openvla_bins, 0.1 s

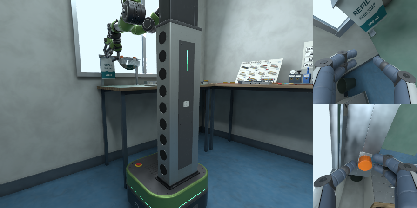R -443 -454 1419, -9 100 0, 83 7 -55, 32, tips 0 -25 145, 12 24 146, -12 24 146. L -365 -364 1243, -55 59 59, 80 56 19, 32, tips 0 25 146, 12 -24 147, -12 -24 147. Base. Camera 864, -1 -99 -15

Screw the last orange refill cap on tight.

128 128 128 128 132 128 48 128 128 128 128 128 128 128 128 128 128 128 128 128 128 128 63 128 128 128 128 128 128 128 128 128 128 128 128
